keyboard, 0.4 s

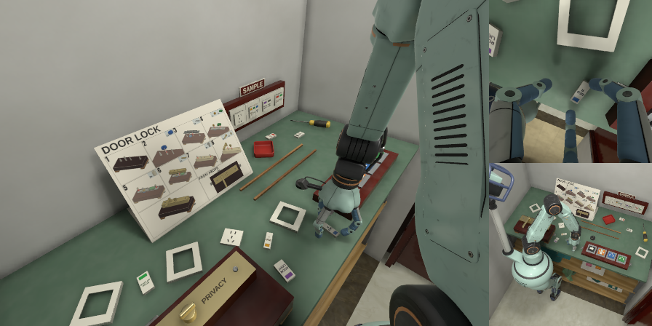R 197 508 375, -11 99 -8, 78 13 61, 65, tips 0 -41 146, 35 21 147, -35 20 146. Base. Camera 547, -4 60 80, 100 6 0

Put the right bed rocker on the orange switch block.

> f20 w1 e1 x7 thumb 0 7 0 index -5 -3 -1 middle 4 -2 0
